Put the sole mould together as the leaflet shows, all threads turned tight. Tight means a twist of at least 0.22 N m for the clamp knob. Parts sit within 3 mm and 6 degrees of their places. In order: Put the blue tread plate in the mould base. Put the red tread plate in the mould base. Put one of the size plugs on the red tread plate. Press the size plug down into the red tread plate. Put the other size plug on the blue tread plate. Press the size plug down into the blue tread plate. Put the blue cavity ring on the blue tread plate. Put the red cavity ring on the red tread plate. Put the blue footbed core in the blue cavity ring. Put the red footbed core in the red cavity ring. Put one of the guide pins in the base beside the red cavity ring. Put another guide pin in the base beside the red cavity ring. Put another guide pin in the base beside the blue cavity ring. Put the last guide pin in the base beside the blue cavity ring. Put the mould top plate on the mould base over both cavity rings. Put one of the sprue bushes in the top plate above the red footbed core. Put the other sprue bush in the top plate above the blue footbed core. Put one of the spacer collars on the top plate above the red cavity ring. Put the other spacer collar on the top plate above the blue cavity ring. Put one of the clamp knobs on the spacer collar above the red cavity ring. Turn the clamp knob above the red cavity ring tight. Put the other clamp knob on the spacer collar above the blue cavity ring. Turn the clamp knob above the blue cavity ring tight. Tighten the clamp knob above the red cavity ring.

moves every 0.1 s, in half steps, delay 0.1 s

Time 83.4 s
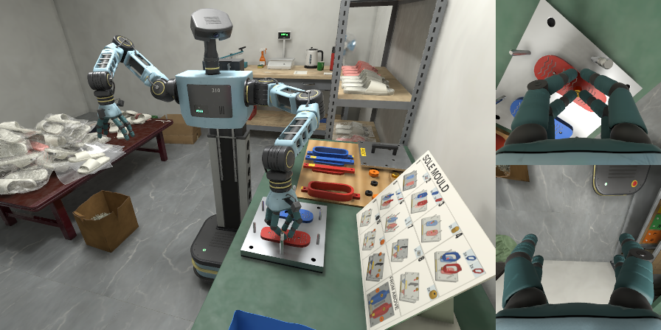C528 R358599511500600500597500477111t519434631i519566631m481566631r481434631e353523584 L521632395508598481407500464008t519513631i519488631m481488630r481511631e551564473

Li500496500
Lm500499500r500501500
hold
hold
Lt500499500
Li500501500m500501500r500499500
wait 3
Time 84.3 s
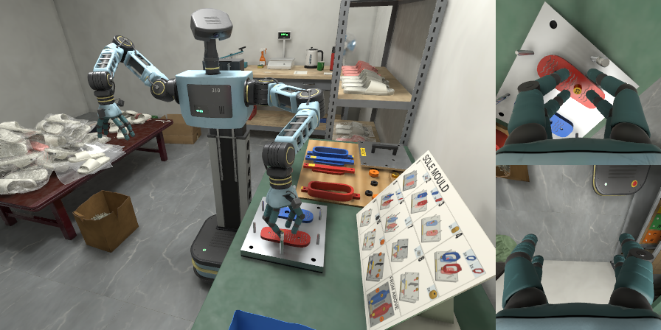C528 R358599511500600500597500477111t519434631i519566631m481566631r481434631e353523584 L521630395508598481407500464024t519520631i519480631m481480631r481520631e551563474

L502508501499500502500t500495500i500505500m500505500r500495500
L504516502
L504516502t500495500i500505500m500505500r500495500
Lt500495500i500505500m500505500r500495500
Lt500495500i500505500m500505500r500495500
Lt500495500i500505500m500505500r500495500
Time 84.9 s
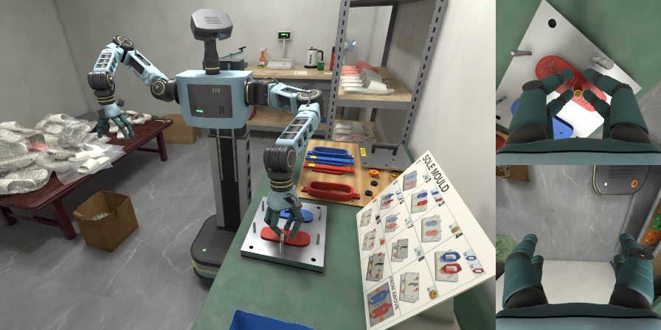C528 R358599511500600500597500477111t519434631i519566631m481566631r481434631e353523584 L522632395507598481407500464013t519514631i519485631m481485631r481514631e551564474

Lt500495500i500505500m500505500r500495500
Lt500495500i500505500m500505500r500495500
Lt500495500i500505500m500505500r500495500
Lt500499499i500502499m500502499r500498499
Lt500496498i500507497m500507497r500493497
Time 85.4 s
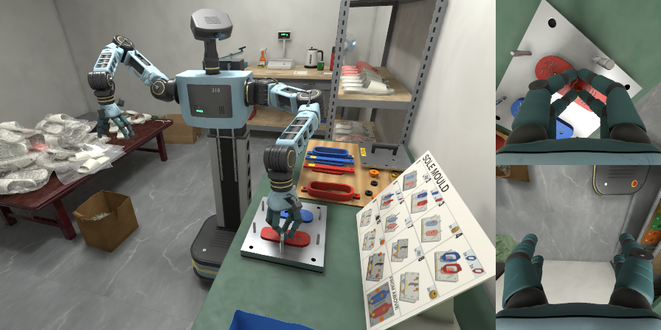C528 R358599511500600500597500477111t519434631i519566631m481566631r481434631e353523584 L522632395507598481407500464000t519506631i519492632m481493631r481507631e551564474

Lt500492496i500513494m500513494r500487494
Lt500489495i500517492m500517492r500483492
Lt500495498i500507497m500507497r500493497
L499500502t500497499i500504498m500504498r500496498
L499504502t500498499
L499506502i500504498m500504498r500496498
L501508503t500498499r500496498
L502508501m500504498
L502508501r500497499
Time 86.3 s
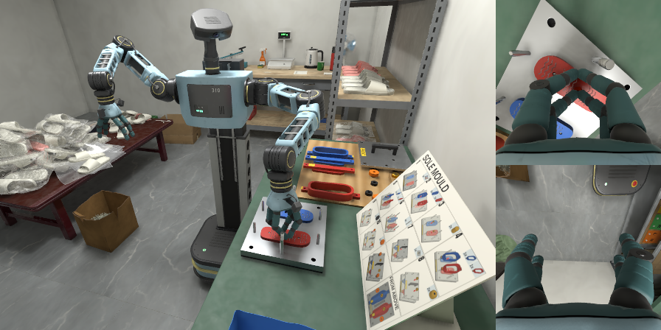C528 R358599511500600500597500477111t519434631i519566631m481566631r481434631e353523584 L521632395507598481407499464000t519506630i519493631m481493631r481506630e551564473

L502500501t500498499
Li500504498
hold
Lm500504498
hold
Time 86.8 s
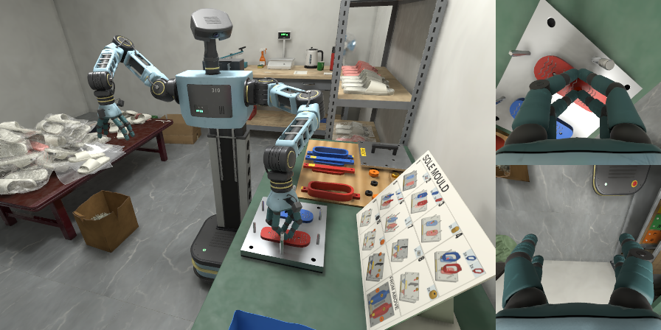C528 R358600511500600500597500477111t519434631i519566631m481566631r481434631e353523584 L521632395507598481407499464000t519506630i519493631m481493631r481506630e551564473

Lt500498499
hold
L501506503r500497498
L501512503m500503499r500498499
L501516503
L502520501
L502522501i500503498
L502524501
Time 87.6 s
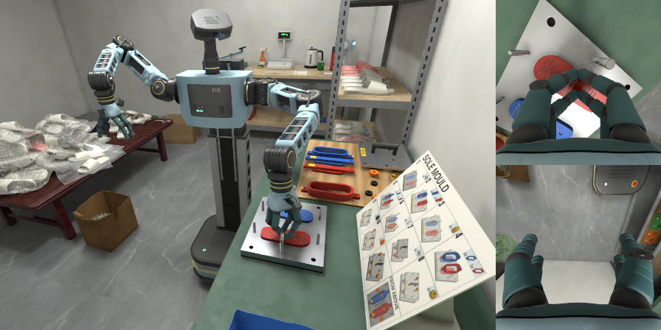C528 R358599511500600500597500477111t519434631i519566631m481566631r481434631e353523584 L521633395507598481407499464000t519506630i519493630m481494630r481506630e551565473

L503526499t500499499
hold
L504526497m500501500
L504526495i500503499r500499500
L504528495t500498500m500501500
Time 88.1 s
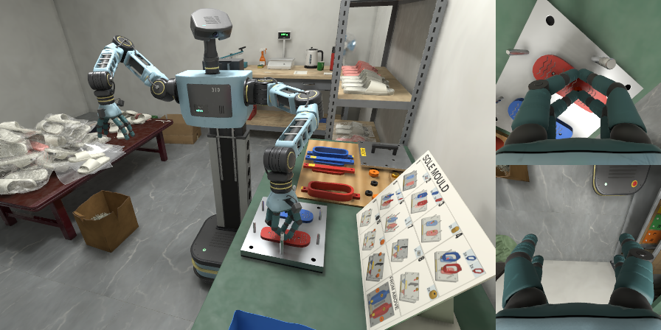C528 R357600512500600500597500477111t519434631i519566631m481566631r481434631e353523584 L521633395506598481407499464000t519507630i519493630m481494629r481506629e550565473

hold
L504528495
L505528494i500504499
hold
L505530494m500501500r500500501
hold
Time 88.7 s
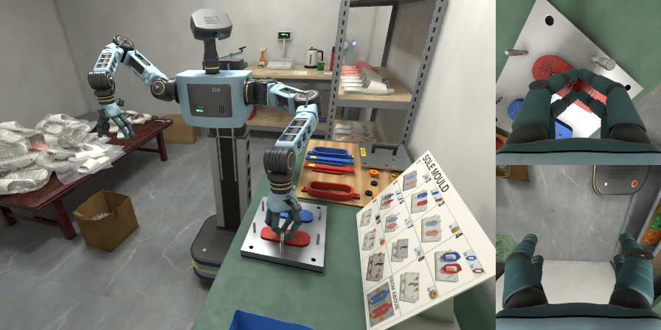C528 R357600512500600500597500477111t519434631i519566631m481566631r481434631e353523584 L521633395506598481407499464000t519506631i519493631m481493628r481506628e549565473

hold
L505528494m500501501r500501501
Lm500501501
L505528494
hold
hold
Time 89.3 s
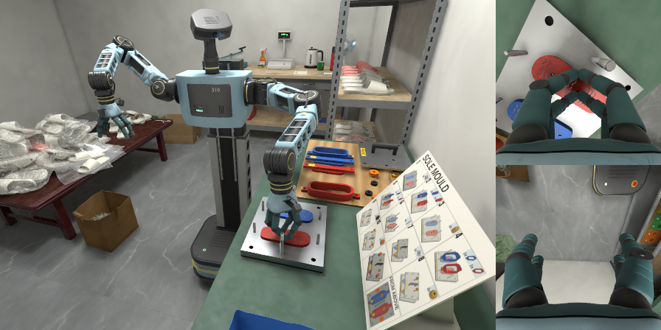C528 R358599512500600500597500477111t519434631i519566631m481566631r481434631e353523584 L521634395506598482407499464000t519506631i519493631m481493628r481506628e549565472

L504506497t500499500i500502499m500499502r500502502
L504506500t500505500i500496500m500493503r500509503
L506502501497500496500t500512500i500489500m500485503r500516503
L507496503t500514500i500486500m500482503r500519503
L505494504t500510500i500489500m500481504r500513501
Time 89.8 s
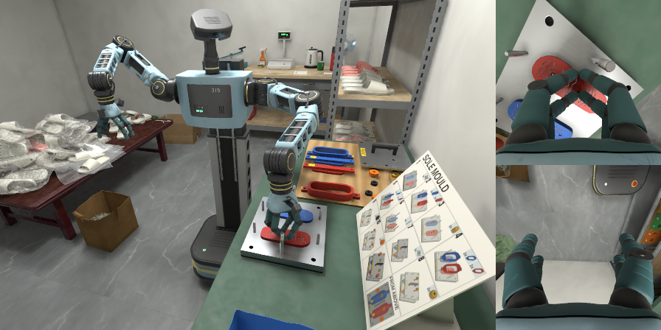C528 R358600511500600500597500477111t519434631i519566631m481566631r481434631e353523584 L521634395507598482407500464005t519511631i519490631m481493627r481511630e550565473

Lm500490502r500506500
Lt500501500i500498500m500498500r500501500
L500498504498500499500m500502500r500499500
Lr500498500
Lt500499500m500502500
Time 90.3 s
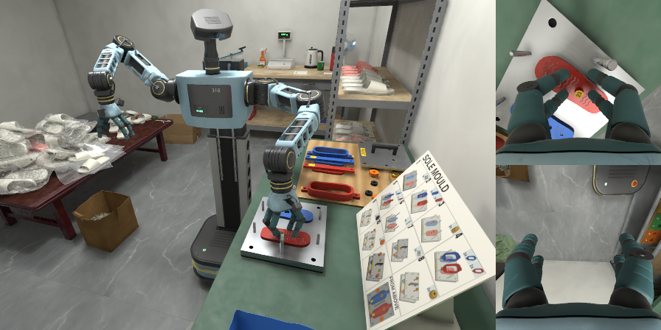C528 R358599511500600500597500477111t519434631i519566631m481566631r481434631e353523584 L522633395508598481407500464025t519521631i519480631m481477631r481523631e551565473

Lr500498500
Lm500501500
L501498503i500501500m500501500
Lm500501500
Lm500502500r500499500
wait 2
L501494498t500496500i500504500m500504500r500496500
L500490496501500503500m500504500
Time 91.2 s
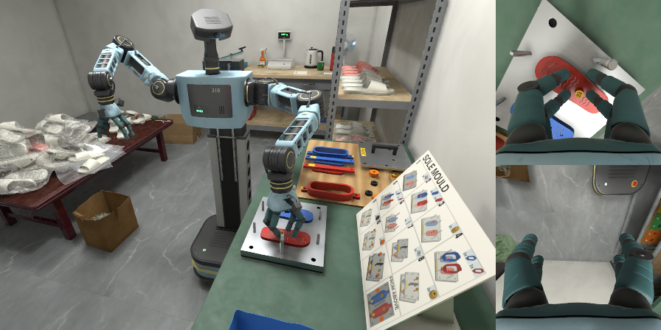C528 R358599511500600500597500477111t519434631i519566631m481566631r481434631e353523584 L522633395508598480407500464023t519520631i519481631m481481631r481520631e551564474

Lt500496500m500504500
Lt500496500i500504500m500504500r500496500
Lt500496500i500504500m500504500
Lt500496500m500504500r500496500
L501498503t500496500i500504500m500504500r500496500
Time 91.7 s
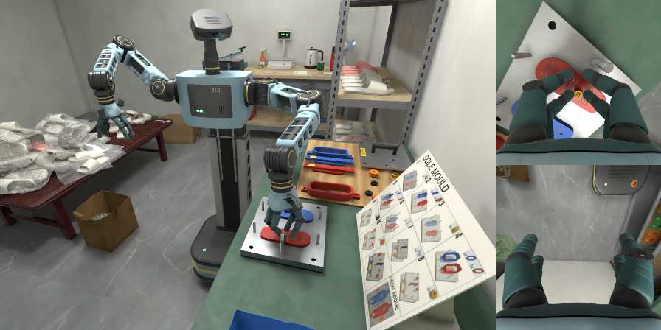C528 R358599511500600500597500477111t519434631i519566631m481566631r481434631e353523584 L522632394507598481407500464011t519513631i519486631m481486631r481515631e551564473

Lt500496500i500504500m500504500
Lt500496500m500504500r500496500
Lt500496500i500504500m500504500r500496500
Lt500496500i500504500m500504500
Lt500496500m500504500r500496500
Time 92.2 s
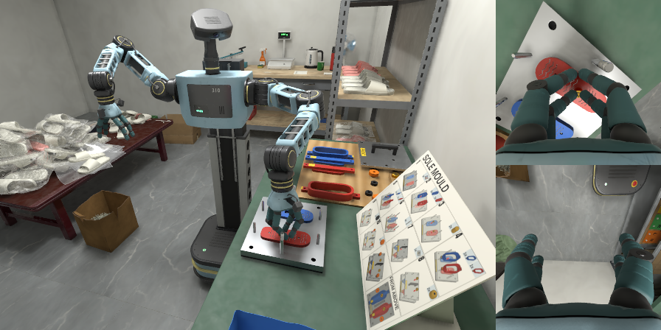C528 R358599511500600500597500477111t519434631i519566631m481566631r481434631e353523584 L522632394507598481407500464000t519507631i519492631m481492631r481509631e551564473

Li500504500m500501500r500496500
Li500504500m500499500
L501502503t500497499i500504499m500504499r500497499
L501504503t500496498i500506497m500507498r500496498
L501508503r500496498
L501508503t500496498
L499508502
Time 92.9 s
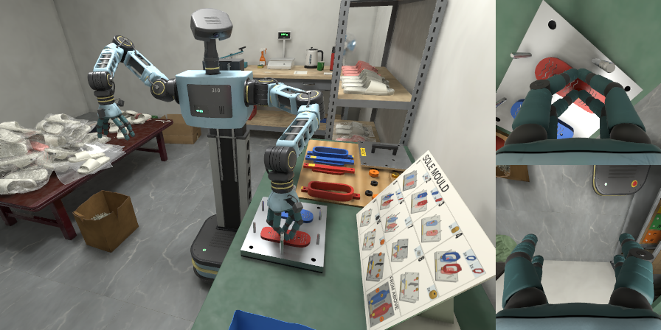C528 R358599511500600500597500477111t519434631i519566631m481566631r481434631e353523584 L522633395507598481407500464000t519505631i519493631m481495631r481507631e551565473

hold
L500500500m500505498
Li500505498
Lm500504498
Lt500497499
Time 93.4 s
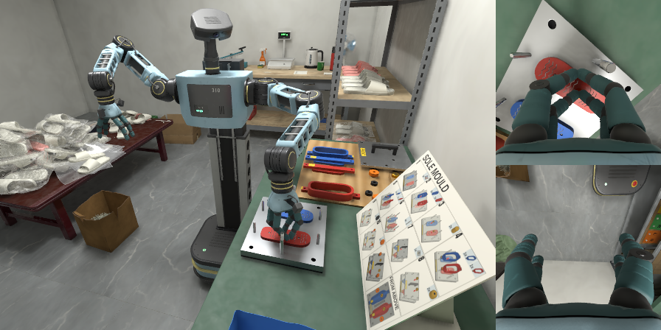C528 R358600511500600500597500477111t519434631i519566631m481566631r481434631e353523584 L522633395507598481407500464000t519505631i519493631m481495631r481507631e550565473

Lr500496498
hold
Li500504498
L501502503
L501508503t500497498m500504498
L501514503
L499520502
L499524502t500498499m500503499r500496498
L500526500
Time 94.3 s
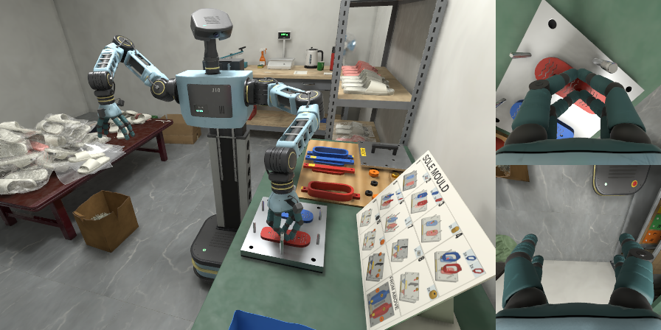C528 R358599511500600500597500477111t519434631i519566631m481566631r481434631e353523584 L522633395507598481407500464000t519505631i519492631m481496629r481508631e550565473

L500528500i500504498r500496498
L501530498m500501500
L500530496
L503530495m500501501
L503532495
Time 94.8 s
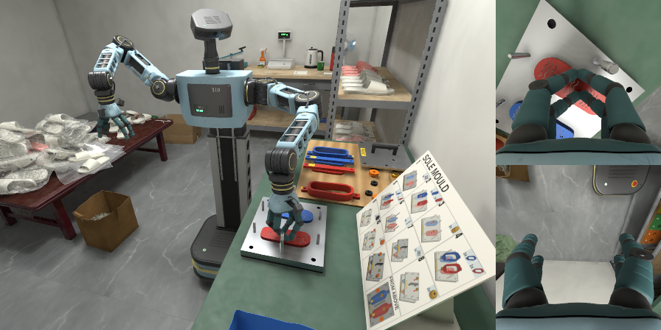C528 R358600512500600500597500477111t519434631i519566631m481566631r481434631e353523584 L522634394507598481407499464000t519505631i519493631m481497627r481508630e550566473

L504530495t500498499m500500502r500497499
L503532495499500497500
L503532493i500503498
L504534491
L505534489m500499502r500497500
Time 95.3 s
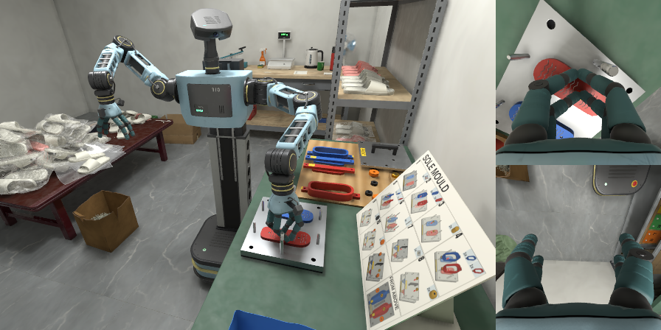C528 R357599512500600500597500477111t519434631i519566631m481566631r481434631e353523584 L522634394507598481407500465000t519505631i519492630m481497627r481509629e549566472

hold
Lr500498500
L505536489m500499502
hold
Lm500498502
L506536492
Lr500499501
hold
